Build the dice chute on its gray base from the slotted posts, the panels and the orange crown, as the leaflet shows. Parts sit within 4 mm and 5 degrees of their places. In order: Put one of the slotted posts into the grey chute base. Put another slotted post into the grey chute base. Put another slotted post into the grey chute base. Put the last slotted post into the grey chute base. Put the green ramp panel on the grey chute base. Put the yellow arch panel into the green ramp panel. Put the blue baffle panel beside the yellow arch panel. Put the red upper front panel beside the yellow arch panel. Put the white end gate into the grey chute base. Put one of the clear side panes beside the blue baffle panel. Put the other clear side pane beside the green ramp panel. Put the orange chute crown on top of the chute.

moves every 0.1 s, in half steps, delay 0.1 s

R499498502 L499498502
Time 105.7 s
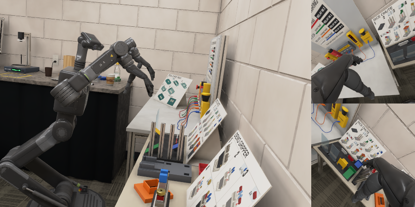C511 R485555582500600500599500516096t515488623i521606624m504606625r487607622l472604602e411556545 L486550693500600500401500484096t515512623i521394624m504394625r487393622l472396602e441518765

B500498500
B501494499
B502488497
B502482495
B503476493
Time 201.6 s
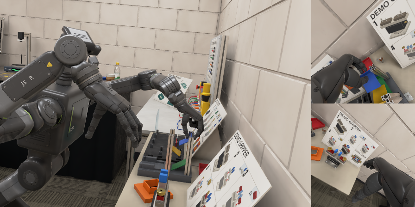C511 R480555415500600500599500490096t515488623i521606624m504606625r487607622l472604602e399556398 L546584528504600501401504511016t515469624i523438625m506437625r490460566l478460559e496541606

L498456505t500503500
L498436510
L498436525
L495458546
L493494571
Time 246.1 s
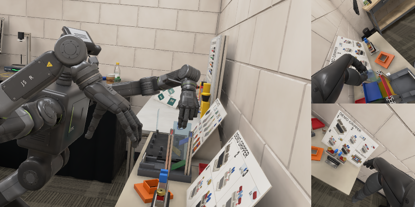C511 R480555415500600500599500490096t515488623i521606624m504606625r487607622l472604602e399556398 L534578519499600497503503600000t515461624i524448625m506446625r490457556l478458551e499553607

L499554502e503526508
L497538501e503514503
L497522501
L497508501
L498502504500498500500t502492498i499506498m500503499
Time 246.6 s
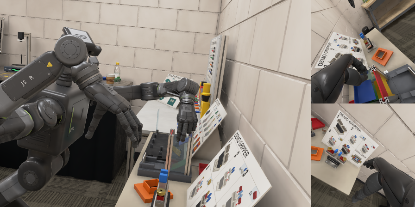C511 R480555415500600500599500490096t515488623i521606624m504606625r487607622l472604602e399556398 L534587519499600497503503600000t515461624i524448625m506446625r490457556l478458551e499557609

L498500504t501497499i500502499m500501499
Lt500501500i500499500m500499500
Lt500501500m500499500
Lt500502500i500498500m500498500
Lt500502500i500498500m500497500
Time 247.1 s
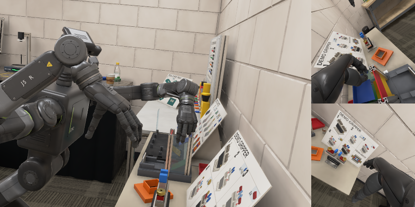C511 R480555415500600500599500490096t515488623i521606624m504606625r487607622l472604602e399556398 L534587519499600497502503600003t515463625i524447626m506444625r490457556l478458551e499557609

Lt500505500i500493500m500494500r500501501l500501501
Li499493500m500496500r500501502l500500503
Lr500502506l500501504
Li500497500r500501504l501502506
Lm500499501
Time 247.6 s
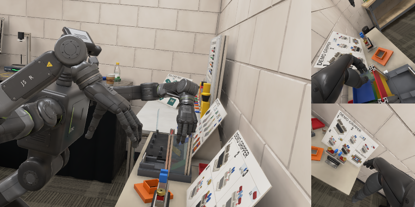C511 R480555415500600500599500490096t515488623i521606624m504606625r487607622l472604602e399556398 L534587519499600497502503600014t515468625i524439626m506440625r490459561l478460557e499557609

Lr500502503l501500502
Lm500499500r500502503l501500502
Lr500501503
hold
Lr500499501
L499490502t500503500i500497500m500497500r500499501
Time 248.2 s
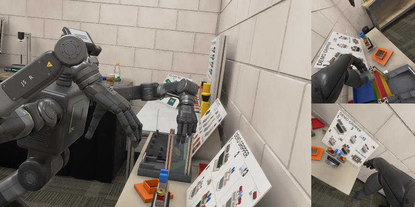C511 R480555415500600500599500490096t515488623i521606624m504606625r487607622l472604602e399556398 L534587519499600497502503600015t515468625i524438626m506438625r490460565l479461559e499557609

L499478502r500499501
L498462504
L498448505r500500501
L494448519500496500500
L491462540500488500500
